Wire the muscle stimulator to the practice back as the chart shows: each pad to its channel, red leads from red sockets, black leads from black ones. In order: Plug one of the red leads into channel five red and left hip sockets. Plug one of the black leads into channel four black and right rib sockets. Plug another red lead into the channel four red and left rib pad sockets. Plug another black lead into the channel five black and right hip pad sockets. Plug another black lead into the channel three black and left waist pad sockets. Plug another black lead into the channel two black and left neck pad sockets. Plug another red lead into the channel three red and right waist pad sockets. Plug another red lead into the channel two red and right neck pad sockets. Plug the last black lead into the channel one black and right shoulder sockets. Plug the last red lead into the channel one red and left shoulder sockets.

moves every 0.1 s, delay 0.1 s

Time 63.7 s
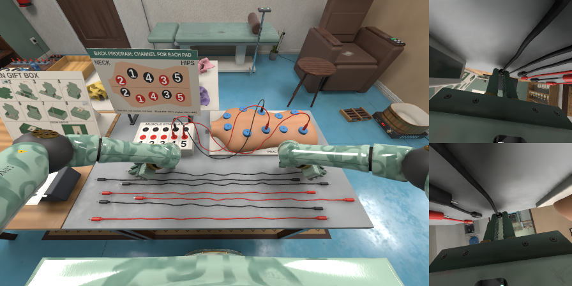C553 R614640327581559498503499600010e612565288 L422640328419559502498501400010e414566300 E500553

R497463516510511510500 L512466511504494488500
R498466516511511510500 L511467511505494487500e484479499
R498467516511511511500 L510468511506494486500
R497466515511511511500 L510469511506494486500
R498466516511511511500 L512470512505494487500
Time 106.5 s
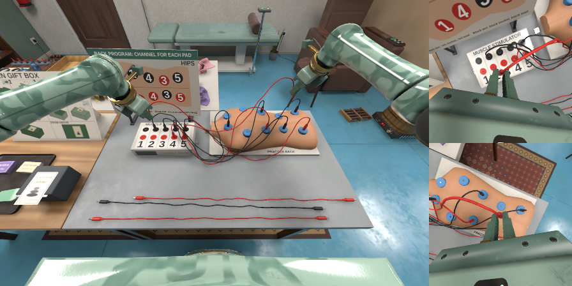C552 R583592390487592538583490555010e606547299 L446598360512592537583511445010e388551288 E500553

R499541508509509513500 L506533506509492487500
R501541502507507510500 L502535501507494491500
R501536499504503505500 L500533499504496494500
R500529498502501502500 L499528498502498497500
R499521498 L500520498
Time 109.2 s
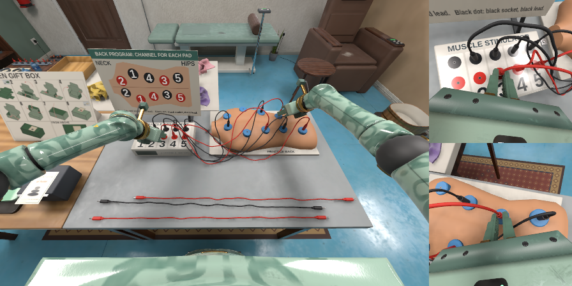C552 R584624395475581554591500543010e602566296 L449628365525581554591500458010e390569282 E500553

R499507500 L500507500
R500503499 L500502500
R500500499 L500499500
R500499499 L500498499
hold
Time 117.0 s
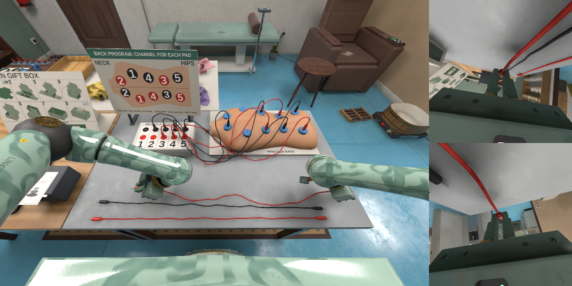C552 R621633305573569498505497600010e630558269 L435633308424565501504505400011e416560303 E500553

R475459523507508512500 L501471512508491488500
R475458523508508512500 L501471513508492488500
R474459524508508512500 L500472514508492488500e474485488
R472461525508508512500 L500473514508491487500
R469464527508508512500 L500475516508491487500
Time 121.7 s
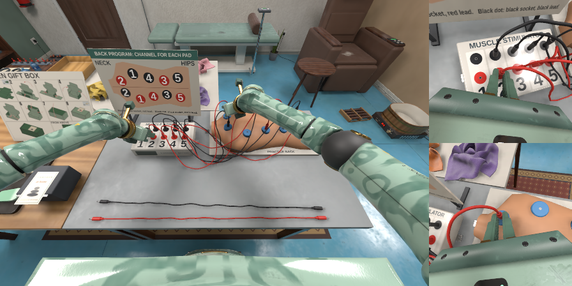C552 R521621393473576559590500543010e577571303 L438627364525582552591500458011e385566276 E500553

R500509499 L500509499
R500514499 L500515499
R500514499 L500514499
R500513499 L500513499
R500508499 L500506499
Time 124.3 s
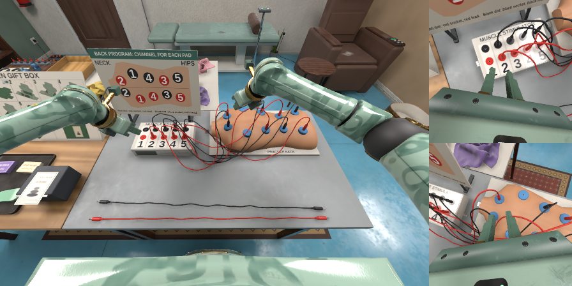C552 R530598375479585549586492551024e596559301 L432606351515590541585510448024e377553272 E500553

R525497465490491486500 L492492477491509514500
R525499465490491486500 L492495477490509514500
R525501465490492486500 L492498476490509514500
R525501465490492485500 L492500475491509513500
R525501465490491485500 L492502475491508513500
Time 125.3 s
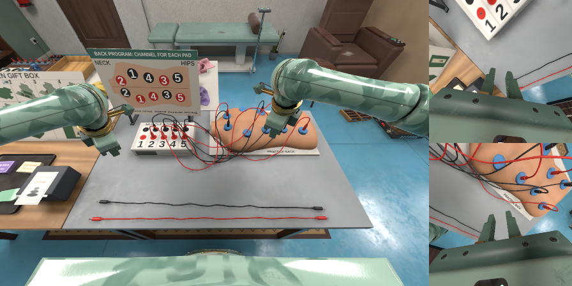C552 R556597338517597516556477580024e611545296 L422604325476596512554524419024e378547275 E500553

R524510467490492486500 L493512478491509514500
R523514467490492486500 L494513480491509514500
R523518469490492486500 L494514481491508514500
R522522470490491485500 L494516482491508514500
R520525471490491486500 L494517483492509513500
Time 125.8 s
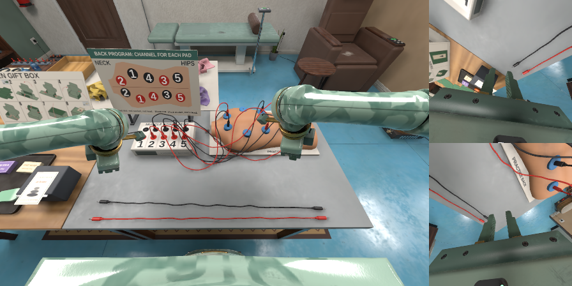C552 R569603320540591504536480591024e614542294 L418611314453588503533521408024e381549280 E500553

R518527473491492486500 L494519483492509513500
R518529474491492486500 L495520484491509514500
R517530476491491486500e490519504 L496520486491508514500e519505519
R517530476491492486500e488522504 L496520487492508513500e520505519
R517530476491492486500 L496520487492509513500
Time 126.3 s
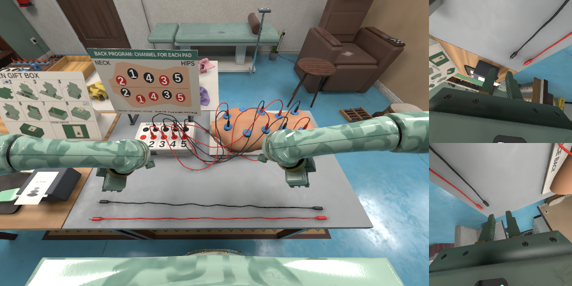C552 R579619306563578498517489598024e610549296 L415622306432573500513512402024e389553288 E500553

R516529476492493488500 L496521486492508512500
R514526479494495492500 L496520487493506510500
R511520483497497496500 L496517489496504506500
R508514487 L497514490498502503500
R504508492500499500500 L498509493
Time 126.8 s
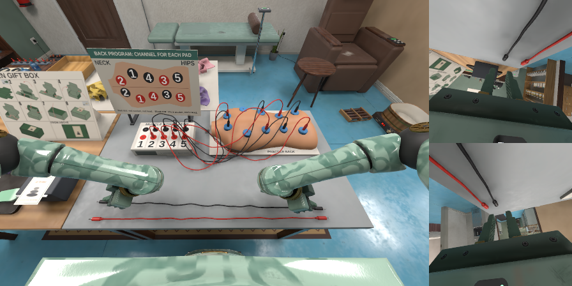C552 R587633294576564496505500600024e606559296 L413633299419558501499500400024e398560293 E500553

L500504497
hold
hold
hold
hold
R510504499500501500497 L490503500500501500497
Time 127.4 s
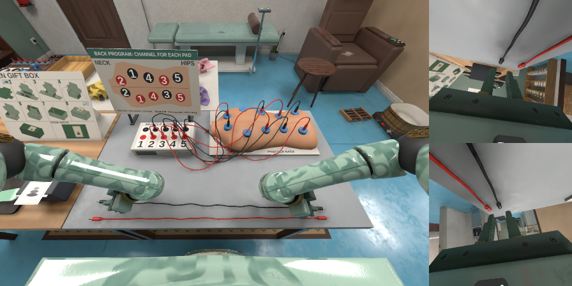C552 R588635292576564497504500600024e606561295 L412635297418558501499500400024e399562293 E500553

R520508498e518507483 L481508500500502500500
R522513498e519511479 L479513499500502500500
R518516498e514512482 L482515499500502500500
R510514499e507510489 L489513500e492512486
R503510499 L496510500
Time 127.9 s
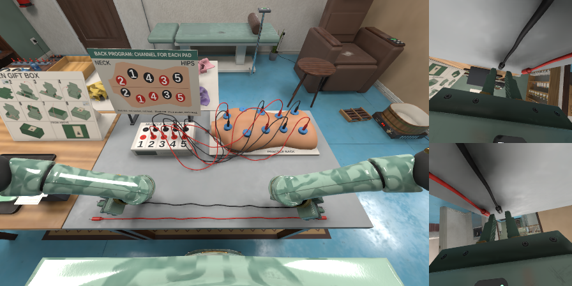C552 R597642292576564496505500600021e614566286 L404642298418558503496499400021e392567284 E500553

R501507499 L499507500
R500505500 L500505500
hold
hold
hold
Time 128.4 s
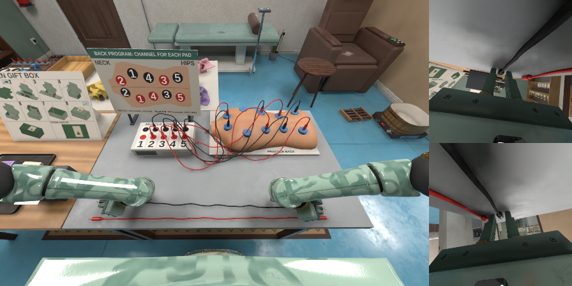C552 R597644292577564496505500600021e613567286 L403644298418557503496500400021e392569283 E500553

R499501500500500500479 L500501500500500500480
hold
L500501499
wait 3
R496491505 L502491504500499499500
R492481512500501502500 L504480510501499497500
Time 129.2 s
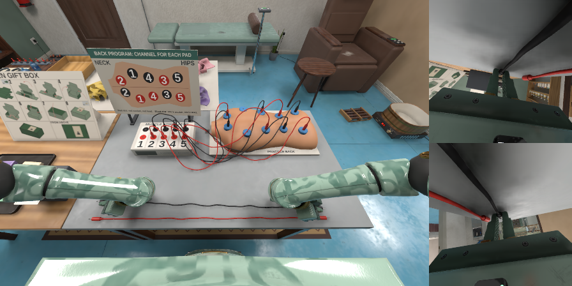C552 R597644292577564497505500600010e613568286 L403644298418557504496500400010e392569283 E500553

R489469521503503505500 L506470516504496493500
R487460526506505508500 L506465519507493490500
R486457528507507511500 L506463520508491488500
R485457528508509512500 L506464519508490487500
R485456529509509513500e511474497 L505466519508490486500
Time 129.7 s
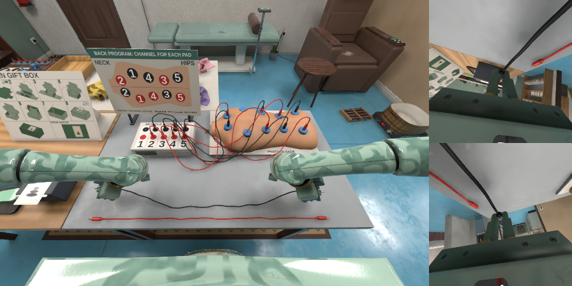C552 R591627303568573497512493599010e616555290 L406628306427568502505509401010e386557283 E500553

R486457529509508513500 L505467520508491486500
R485458531509509514500 L506468521509491486500
R484460533509509514500 L506470523509491487500
R482463537509509514500 L507472526508491487500
R480468540509509514500 L508474528509491486500
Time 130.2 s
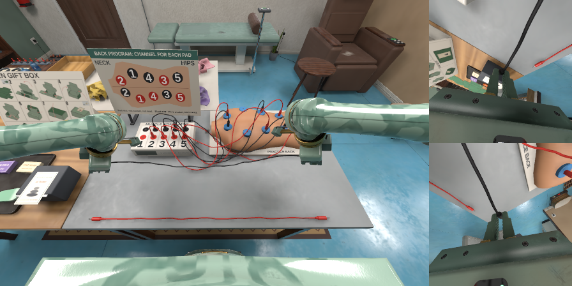C552 R583604320547588501531483593010e620542289 L410610318447585503526520406010e380546278 E500553

R478474541510508514500 L508478528509491486500
R477479543510508514500 L508480530509491486500
R477486545510509514500 L509484531509491486500
R477492546510509514500e486512511 L510488532509491486500
R476496546511509514500 L510492533509491486500
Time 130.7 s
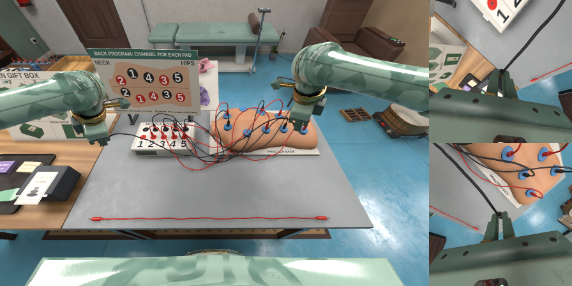C552 R570590346521597512553478582010e613540295 L415598335472595511550524417010e379543279 E500553

R476498545511509514500 L509494533509491486500
R476499546511508515500 L510496533509491486500
R477500546511508515500 L510498533510491487500
R477500545511509514500 L510499533510491487500
R476500545510509514500 L510500532509491486500
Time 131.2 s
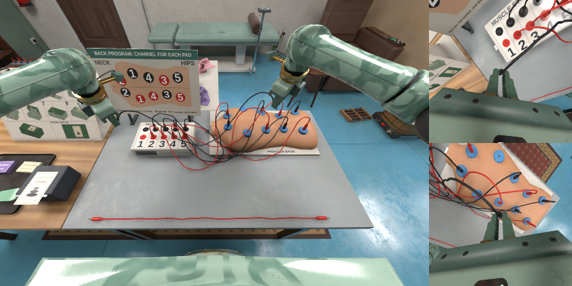C552 R558589368500597526569481569010e605545300 L420595352492597522568521429010e382544281 E500553

R476500544510509514500 L509502531509491486500
R476501544511509514500 L509506531510491486500
R477506543511509514500 L509512529510491486500
R478514541511509514500 L508519525509491486500
R483528533511509514500 L505528518509491487500
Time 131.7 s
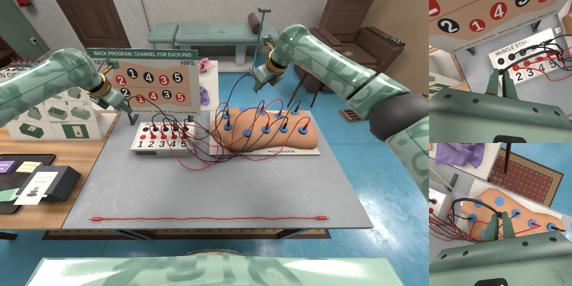C552 R546589393482588544584491554010e591550306 L425597369512592538583511445010e385550284 E500553

R489540522509508512500 L502534510509491487500
R495543510507506508500 L501536503507494490500
R498538502504503504500 L500534499505496494500
R501530499 L500528498
R500521498 L500520498
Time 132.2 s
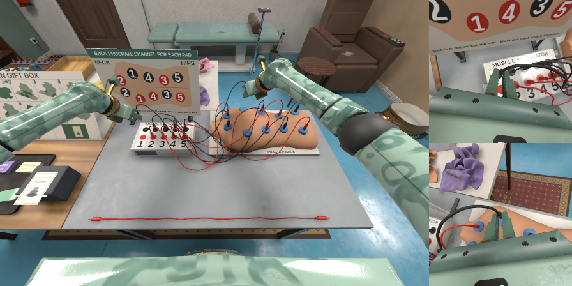C552 R541607404473577558590500543010e583562305 L426614375524582552591500458010e385560280 E500553

R500512498500500500500 L500512498
R500506499 L501506498
hold
hold
hold
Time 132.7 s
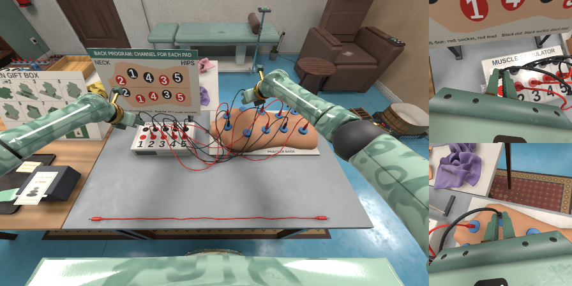C552 R541613403473577558590500543010e581565304 L426620375524582552591500458010e386563280 E500553

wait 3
R501503498 L499504500
R502507497 L499508501
R501509498 L500509500
R500508499 L500508500
R500508499 L500509500
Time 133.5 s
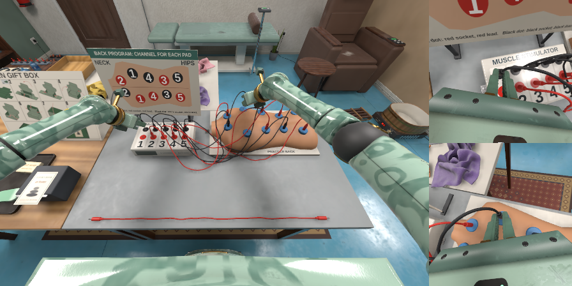C552 R541616403473577558590500543010e582566304 L426623375524582552591500458010e387564280 E500553

R500508499 L500509499
R500505499
R500503499 L500504500
hold
hold
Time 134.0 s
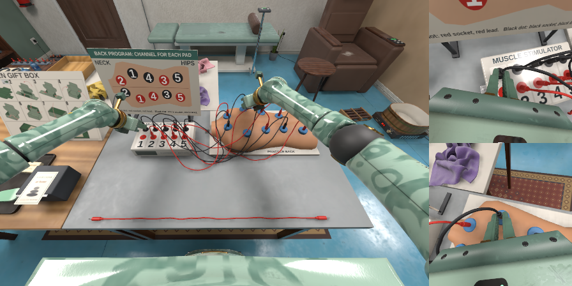C552 R541619403473576558590500543010e581567304 L426626375524582552591500458010e388565280 E500553

R500509499 L500509500
R500515499 L500515499
R500514499 L500514499
R500513499 L500513500
R500509499 L500507500
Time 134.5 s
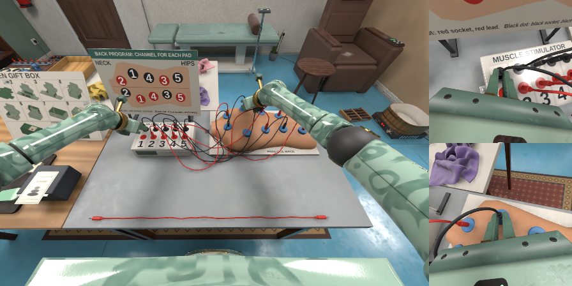C552 R541621404472575560590500543010e580568304 L426628376525581554591500458010e388567281 E500553

R500502499 L500503500
R500500499 L500500500
R500498499 L500498500
L500499500
R500500499 L500500500
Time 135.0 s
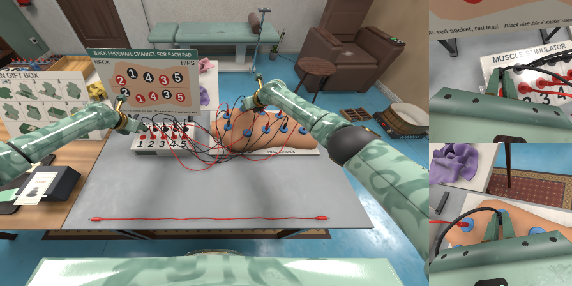C553 R541621403473577558590500543010e580568303 L426628375524582552591500458010e388566280 E500553

L500501499
hold
hold
R500500499500500500514 L500501500499500500514
hold
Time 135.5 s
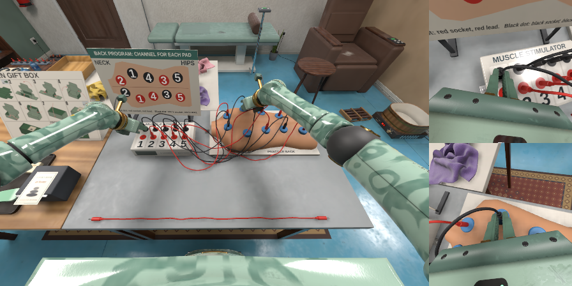C552 R541621403473577558590500543012e579568303 L426628375524582552591500458010e388567280 E500553

hold
hold
R502493496e509496499 L499493496
R505483490 L496483491
R509471483 L493471486
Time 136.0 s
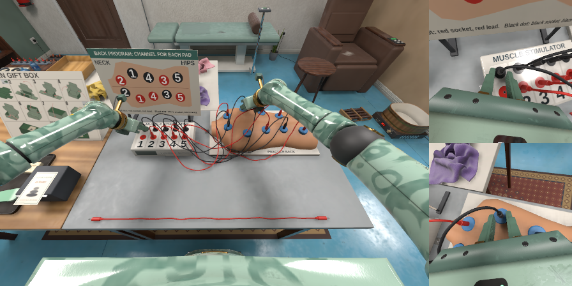C553 R542620402473577558590500543024e581568303 L426627374524582552591500458024e388566280 E500553

R511461477 L492461481
R513457473497498497500 L491458478498503503500
R514459471494495492500 L491461478495506508500
R514467469492492488500 L492470478492508512500
R515478465491491486500 L494479476490509513500
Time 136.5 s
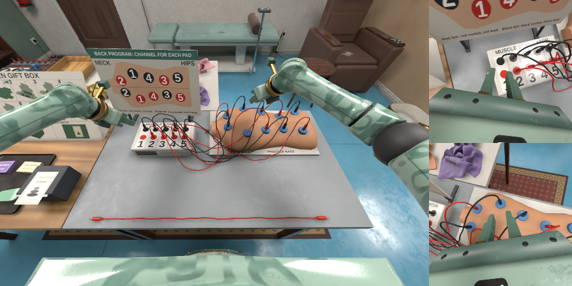C552 R548600388476581553588495547024e599561299 L421607364520586547588505453024e379556273 E500553

R516488462490491485500 L496486472490509514500
R516495460490492485500 L496491469491509514500
R516498459490492485500 L496496468491509514500
R517500458489491485500e513485495 L496499467490509514500
R517501459489491485500e512484495 L497501467490508513500
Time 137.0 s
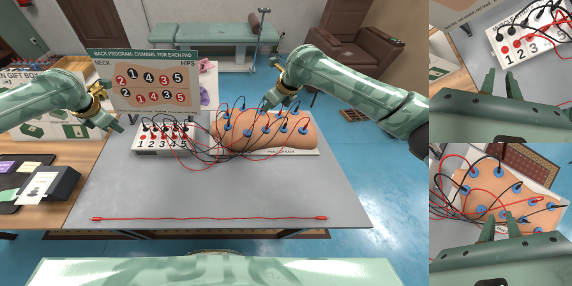C552 R556595367493593536577481562024e608553296 L418602348503595531576518438024e376549272 E500553

R516501459490491485500 L498501468490509513500
R516501459490491485500 L498501468490509514500
R517501458489492485500 L497501467491509514500
R517501458489492485500 L497502467491509514500
R516501459490492485500 L497503467490508514500
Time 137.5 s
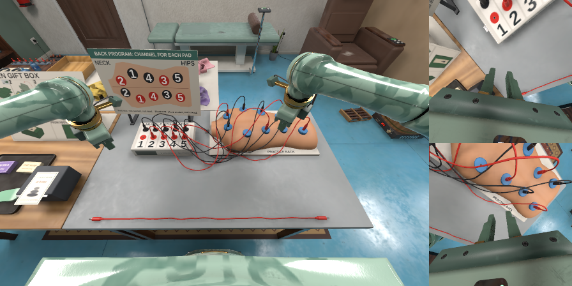C552 R566596343517597518558475578024e615545292 L417603329480597515557524422024e375547271 E500553

R516503459490492485500 L498505468490508514500
R516506459490491485500 L498507469490509514500
R516510460490491485500 L498510469491509514500
R516514462490492485500 L497512470491509514500
R515518463489492484500 L497515471490509514500
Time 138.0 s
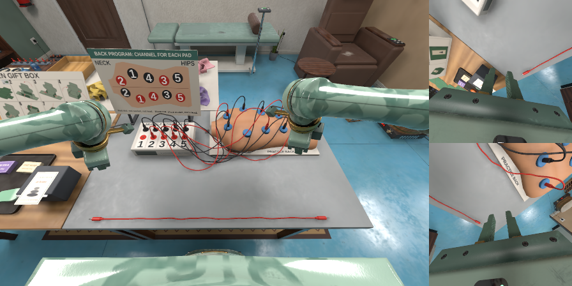C552 R573600323539592508539476589024e617541291 L415607314459591506540523411024e376547273 E500553

R513522464489492484500 L498517472490508514500
R512525466490492485500 L498519474491508514500
R512527468491492486500e488515508 L498520475491509513500
R512529469490491485500 L499521476491509513500e517504522
R512530470490491485500 L499522477491509513500e522504525
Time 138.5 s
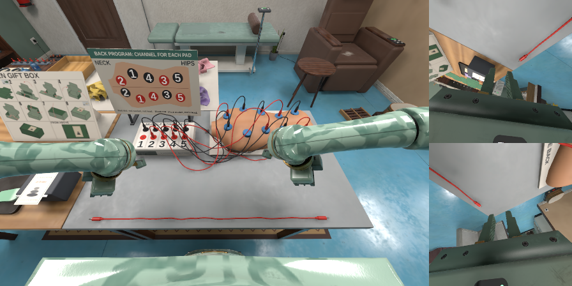C552 R580613305562578500519484597024e613544295 L414617300438578500519515403024e381551279 E500553

R511530471491492486500 L498523479492508514500
R510530471491492486500 L498523478491508514500
R510528471492493488500 L499523478492508512500
R510526474494495491500 L499522480494506509500
R508521479497497495500 L499519482496504505500
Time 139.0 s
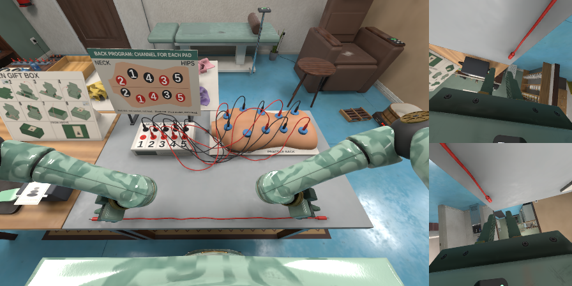C552 R586630289580560499503498600024e601555300 L413630288420560500502503400024e395557292 E500553

R505515485e501516494 L499514486498502502500
R502508491499500500500e504511494 L500508491
R501503496e502504497 L500503497
hold
hold
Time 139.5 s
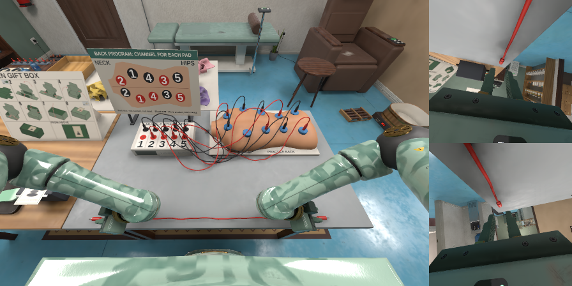C552 R588635284582557499501500600024e600562298 L412635283418558501499500400024e399563292 E500553

hold
hold
R510503500500499500497 L491504499500500500497
R519508499 L481508499e480507479
R522513498 L478512499500499500500e478511474
R518516499 L481515499
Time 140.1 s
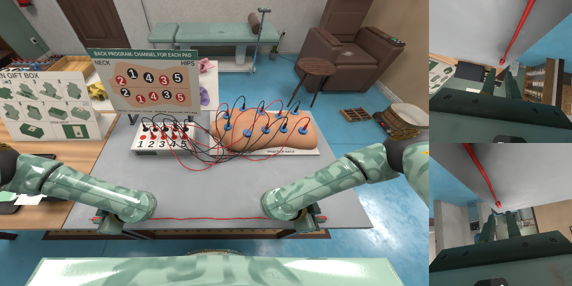C552 R592637284582557499500501600024e604563295 L408637283418558500500500400021e394564288 E500553

R510514500 L489514500
R504509499 L496510499500501500500
R501506499 L500507500
R500505499 L501505499
R499503500
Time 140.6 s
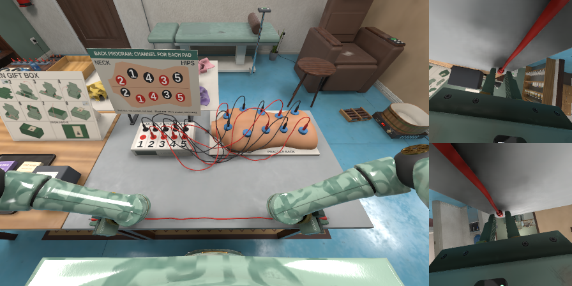C552 R598643284582557500500501600021e609568290 L403643283418558500500500400021e390569281 E500553

L500501499
hold
R499501500500499501479 L500501500500500500479
hold
hold
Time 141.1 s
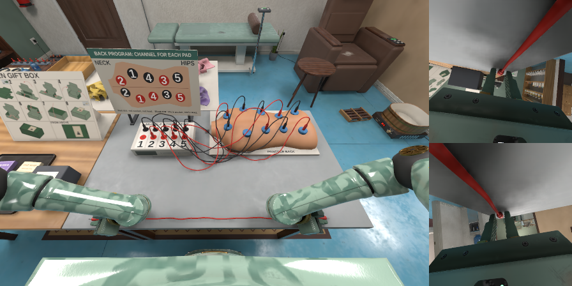C552 R597644284582557501500500600011e608568290 L403644283418557500500500400011e391569281 E500553

hold
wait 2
R496491503500501501500 L502491505500499499500
R492480508500502502500e501485507 L504481511501499497500
R489468516503504505500e506475507 L505470517504496494500
R487460519506506509500 L506464520507493490500
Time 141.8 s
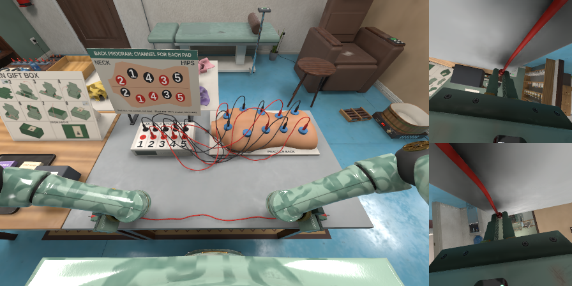C552 R596640286581559500500500600010e609565291 L404640285419559500501500400011e390566282 E500553

R486457520508508512500 L506462521508491487500
R487458520508509513500 L506464520509491487500
R487458521508509513500 L506465520509491487500
R487459521509509514500e517474489 L506466521509491487500
R486461522509510514500 L506467523509491486500
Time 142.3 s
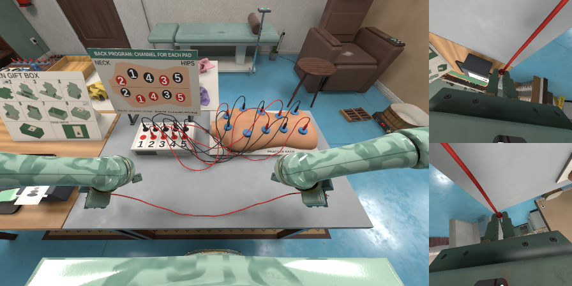C552 R588618297566575499516488598010e617547291 L408621297435576499517513402011e380551277 E500553

R485463523509510514500 L506469524509491486500
R482465526509509514500 L507472527509491486500
R481469528508509513500 L507475528508491487500
R479473530509509514500 L508477530508491487500
R478478531509509514500 L509481532509491487500
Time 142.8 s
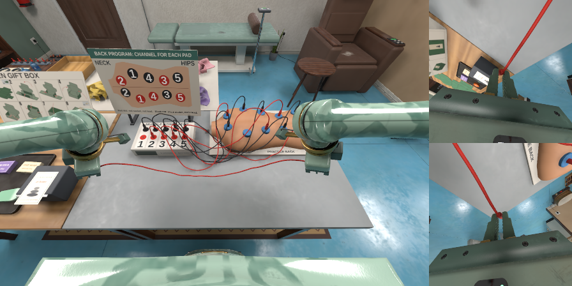C552 R579598310545589503537478590010e622536287 L411604310456590503538521410011e375542271 E500553

R478483533509509514500 L510485532510491486500
R476487534509509515500 L510488534510492486500
R475493534509508514500 L509492534509492486500
R475496535510508514500 L510495535510491486500
R475498535510509515500e493516506 L510497534510491487500
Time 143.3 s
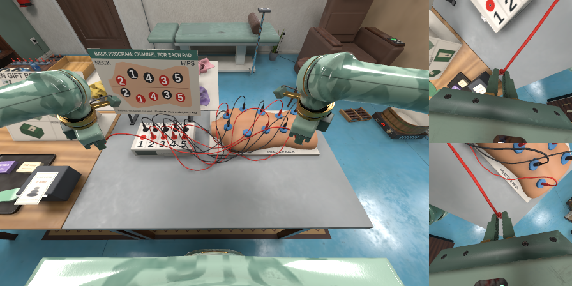C552 R567590328521597513557477579010e619535290 L417597328479597513558523421011e375541272 E500553

R476499534510509515500 L509498533510491487500
R476500533509509514500 L510499533510491486500
R475499534510509514500 L510500534510492486500
R475500534510509515500 L509502533509492486500
R476502533509509515500 L509505532509491486500
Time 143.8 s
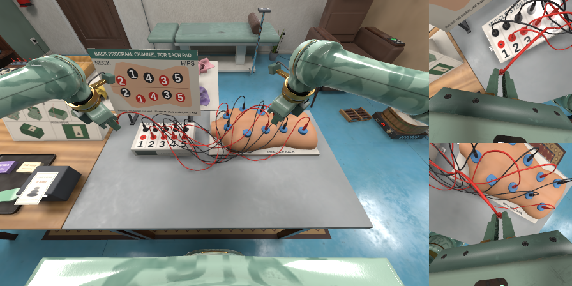C552 R554589347499596528575482564010e614542294 L422595347501596528575518436011e377543275 E500553

R477508532510509514500 L509511530510491487500
R478516529510509514500 L508519527510491487500
R483528522510509514500 L505528519510491486500
R490538514509508514500 L502534511509492487500
R495540506507506510500 L500537503507494491500
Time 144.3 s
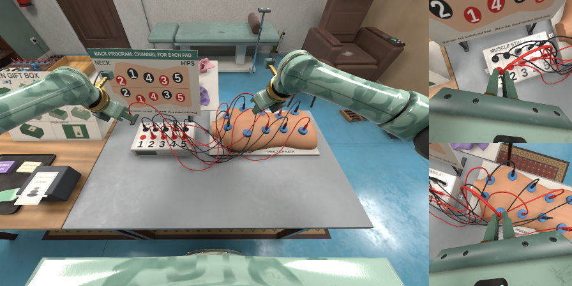C553 R542595364481587545588494548010e609553295 L426603363519587545588505452011e379551276 E500553

R499537501504503505500 L500535499504496494500
R500529498502501502500 L500528498
R501520498 L501521498501500500500
R501512498 L500512498
R500506498 L500506498500500500500
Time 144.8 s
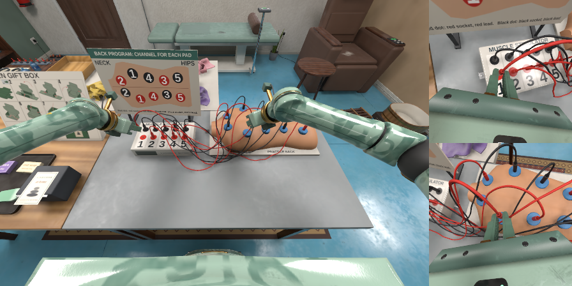C552 R541612366475582552590500543010e610564291 L426618364524582552591500458011e379558273 E500553

R499502499
hold
hold
hold
hold
R500504499 L500504499
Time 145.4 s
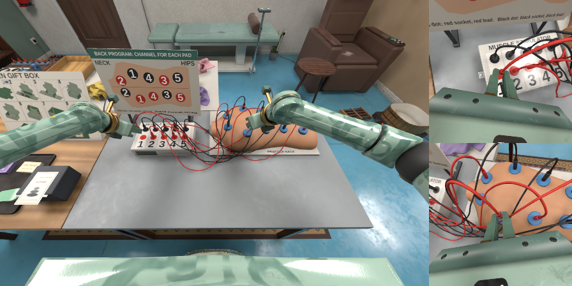C552 R541614366476582552590500543010e609565291 L426620364524582552591500458011e380559273 E500553

R500508499 L501508499
R500510499 L501509499
R500510499 L500509499
R499510499 L499510499
R499509499 L500509499
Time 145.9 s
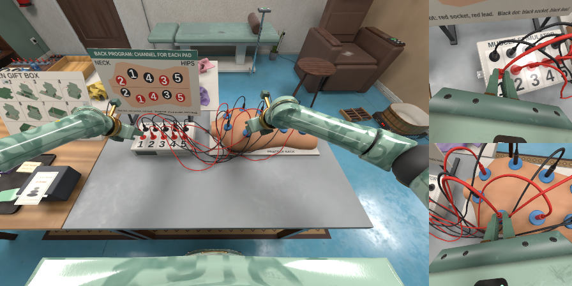C552 R541618365476582552590500543010e609567290 L427625364524582552591500458011e380560273 E500553

R500506500 L500505500
L501503499
hold
hold
R500509499 L501509499
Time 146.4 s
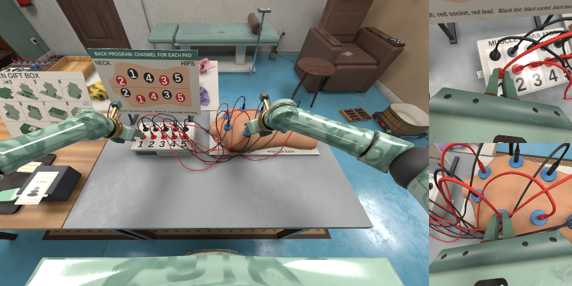C552 R541620366475582552590500543010e608568290 L426626364524582553591500458011e381561273 E500553

R500515499 L501515499
R500514500 L501514499
R500513500 L501513499
R500506500 L501506499
R500503500 L501503499
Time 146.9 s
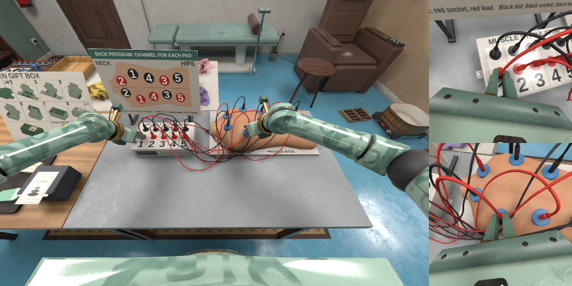C552 R541622366475581553590500543010e608570290 L426629364524581554591500458011e381563274 E500553

R500500500 L501500499
R500498500 L501498499
R500499500 L501499499
R500500499 L501500499
hold
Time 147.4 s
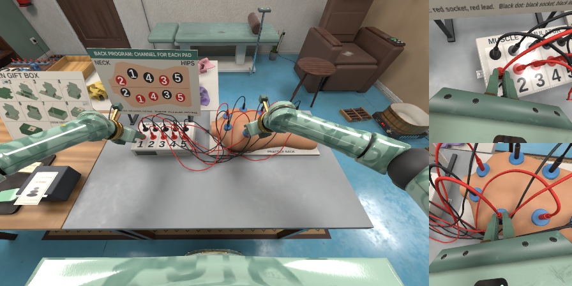C552 R541622365476582552590500543010e608569289 L426628364524582552591500458011e381562273 E500553

hold
R500501500499500500514 L501501499500500500513
hold
R500500500500500500500
L500499500
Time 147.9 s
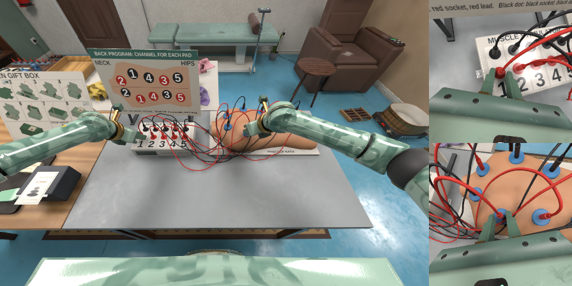C552 R541622365476582552590500543024e607570290 L427629364524582552591500458024e381563273 E500553

R502494496 L498493497
R505483491 L496482491
R508470485 L493470485
R510460480 L491459480
R510454477 L490453477
